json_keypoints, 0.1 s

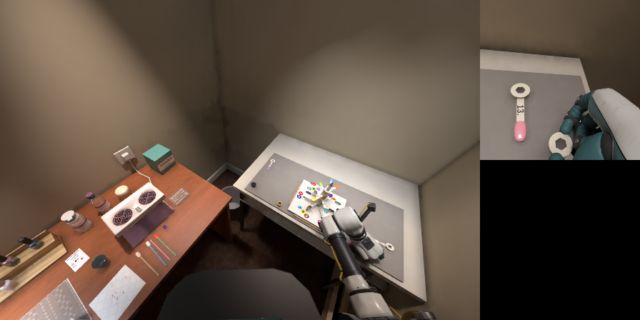R 274 -529 789, 21 -36 -91, -86 -50 0, 13, tips 18 27 107, 18 65 108, 6 43 67, -10 40 60, -21 40 54. Base. Camera 75 -6 1516, 70 -1 -71, -2 -100 0
{"arm": {"points": [249.0, -485.0, 897.8, 288.3, -520.4, 788.9, 260.2, -536.8, 789.0], "thumb": [17.6, 26.9, 106.7], "index": [17.9, 65.4, 107.9], "middle": [6.3, 43.5, 67.4], "ring": [-9.7, 39.9, 59.7], "little": [-21.2, 39.7, 54.1]}, "base": [0.0, 0.0, 0.000]}

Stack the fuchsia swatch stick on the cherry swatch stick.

{"arm": {"points": [249.6, -485.6, 915.8, 283.8, -523.9, 806.9, 266.6, -534.1, 806.9], "thumb": [18.1, 30.2, 105.2], "index": [17.9, 61.6, 106.6], "middle": [6.3, 44.0, 65.4], "ring": [-9.7, 40.9, 58.9], "little": [-21.0, 40.5, 53.2]}, "base": [-0.2, 0.1, 0.000]}
